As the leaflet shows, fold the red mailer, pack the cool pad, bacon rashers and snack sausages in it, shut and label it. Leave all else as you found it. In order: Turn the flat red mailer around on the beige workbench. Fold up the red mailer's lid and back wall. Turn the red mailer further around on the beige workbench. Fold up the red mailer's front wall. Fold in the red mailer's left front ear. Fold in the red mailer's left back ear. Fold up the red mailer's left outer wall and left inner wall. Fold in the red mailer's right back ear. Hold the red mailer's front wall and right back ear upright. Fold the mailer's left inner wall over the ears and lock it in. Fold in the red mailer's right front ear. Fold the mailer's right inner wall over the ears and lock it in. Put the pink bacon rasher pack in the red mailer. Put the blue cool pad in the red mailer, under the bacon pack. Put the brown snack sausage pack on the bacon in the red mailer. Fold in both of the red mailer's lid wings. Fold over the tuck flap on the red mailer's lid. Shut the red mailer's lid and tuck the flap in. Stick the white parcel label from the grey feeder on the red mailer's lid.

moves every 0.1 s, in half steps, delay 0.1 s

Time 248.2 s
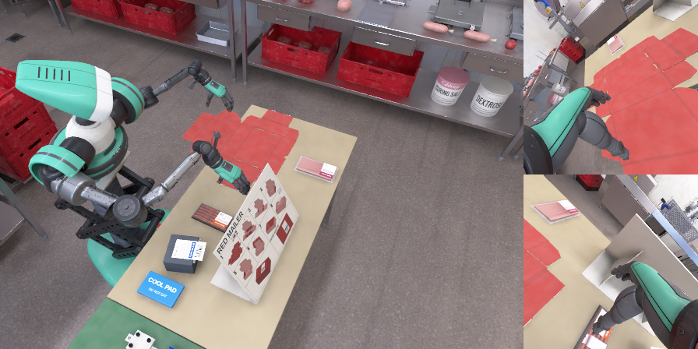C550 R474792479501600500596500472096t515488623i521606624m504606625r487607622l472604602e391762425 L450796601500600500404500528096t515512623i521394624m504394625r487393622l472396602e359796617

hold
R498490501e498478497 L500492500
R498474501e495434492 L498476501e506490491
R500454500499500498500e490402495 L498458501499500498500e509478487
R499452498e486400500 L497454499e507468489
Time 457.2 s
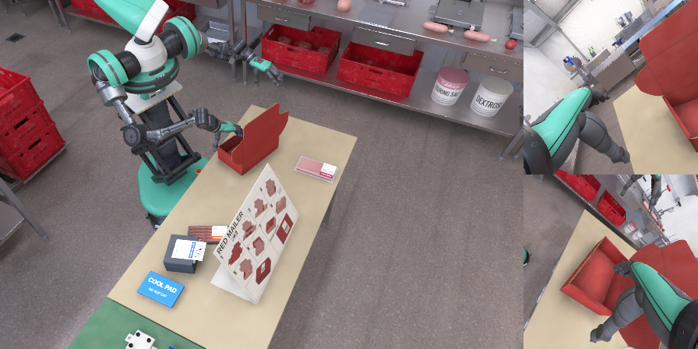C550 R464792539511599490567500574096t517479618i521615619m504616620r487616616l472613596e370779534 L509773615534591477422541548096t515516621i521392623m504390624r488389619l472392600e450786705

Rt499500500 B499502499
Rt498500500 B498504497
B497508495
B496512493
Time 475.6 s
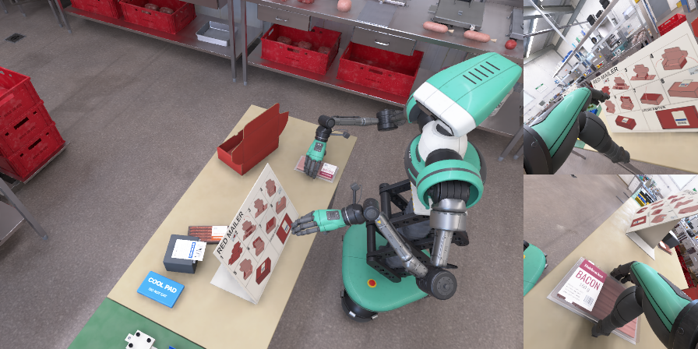C550 R566828531500600499460499409096t515487622i521600626m504599625r487599621l473601604e651798580 L543773415459591500591541504096t515516621i521392623m504390624r488389619l472392600e642786373

R500486500l499497502 L500490542498526497500
R500468500t501533505i500480501m500485500 L502480582494550494500
R498436501l500498501e485492502 L504472604493564493500
R500412500l500498501 L505472610495568492500
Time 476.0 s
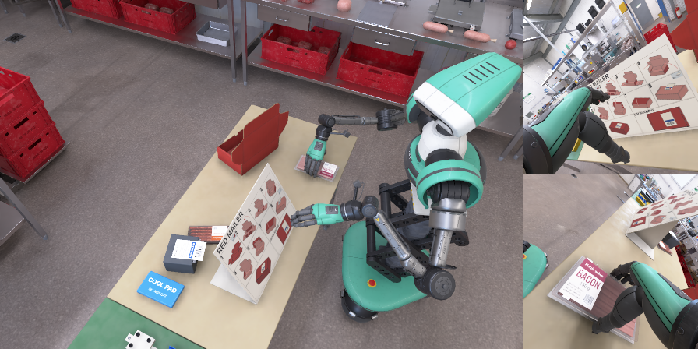C550 R566823531500600500460500409095t516487623i521598626m504598625r487598622l472597606e649797580 L543771426463593506591538481096t515516621i521392623m504390624r488389619l472392600e635780371

R500392500 L505472610496568493500
R506388506500502500500 L504472608496568493500e419468518
R524402530500508500500 L504472608496568493500e409488543
R547422556500514500500t499534505i500483501l500498501 L504472611496568493500e399498565
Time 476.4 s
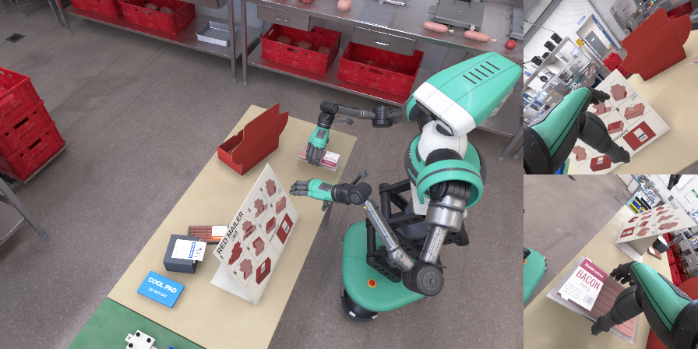C550 R567802532499600500459500409095t516487623i521597625m504597625r487597622l472595607e644792583 L544766449474595516574530440096t515516621i521392623m504390624r488389619l472392600e618773374

R564446576499516498500 L503472614496568493500
R574460584499518498500 L504472616495568492500
R576466587501520497500e587488537 L506472614495568492500
R576468587502520499500t498534505l500498501e587490526 L505474606496564493500
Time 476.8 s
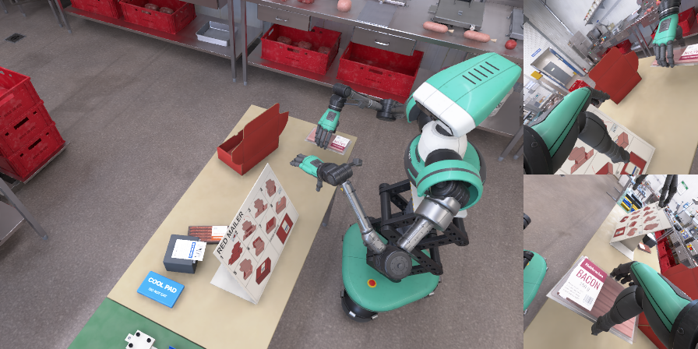C550 R580791548499600500448499415095t516487623i521597625m504597625r487597622l472593608e659789592 L545761472490597520539523411096t515516621i521392623m504390624r488389619l472392600e598771392

R574468588502520499500e584490518 L505482568498542497500
R571472583501518497500e585480522 L503494527
R546480551e557478519
R521492518501504497500l500498501e524486511
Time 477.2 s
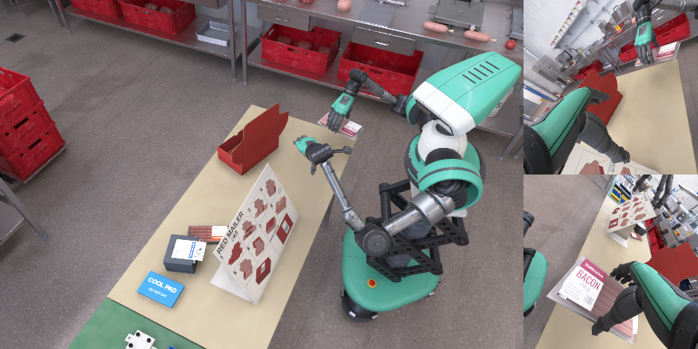C550 R595786565499600500437499423095t516487623i521597625m504597625r487597622l472592608e675786596 L546758483497598520516520403096t515516621i521392623m504390624r488389619l472392600e592768401

R501498502 L499498498
R498502501502500499500
R498500501
hold
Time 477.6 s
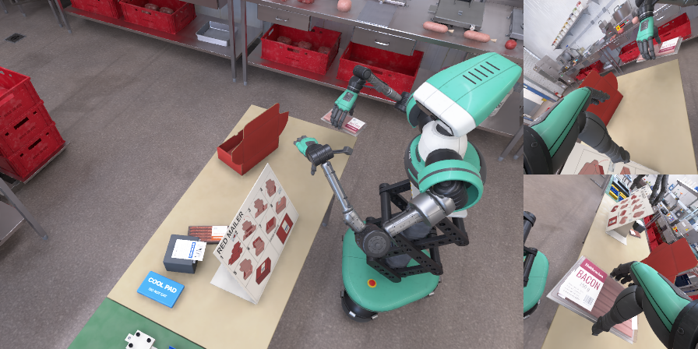C550 R596785566500600500436500423095t516487623i521597625m504597625r487597622l472590609e675786596 L546758483497598520517520404096t515516621i521392623m504390624r488389619l472392600e592768401

hold
L502498499
R500498500 L501498497
hold
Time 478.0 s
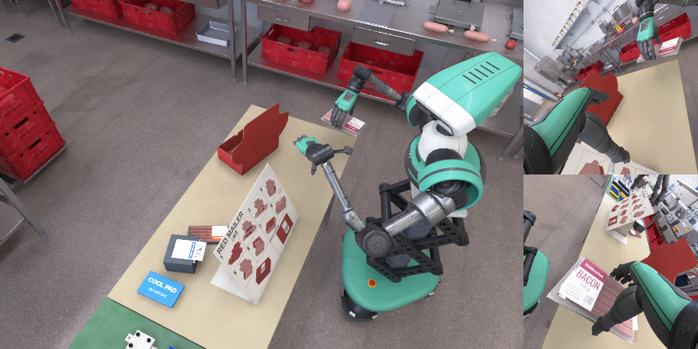C550 R596785566500600500436500423095t516487623i521597625m504597625r487597622l472590609e675786596 L546758483497598520517520404096t515516621i521392623m504390624r488389619l472392600e592768401

L502498499
hold
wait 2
Rt499533505i499482501r501497500 B498497504
B495494509
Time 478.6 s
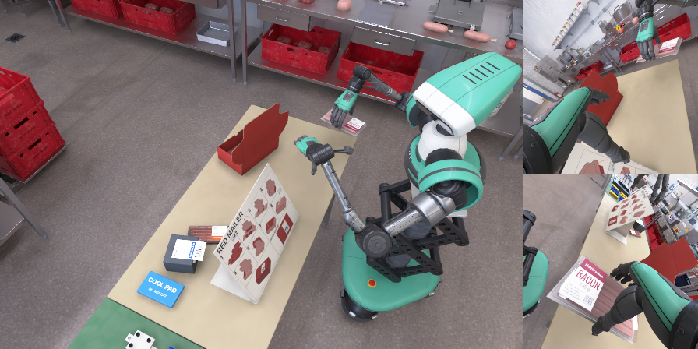C550 R596785566500600500436500423095t516487623i521597625m504597625r487597622l472590609e675785596 L546758483497598520517520404096t515516621i521392623m504390624r488389619l472392600e592768401

B492490514
B490487517
B488484522
B486481527
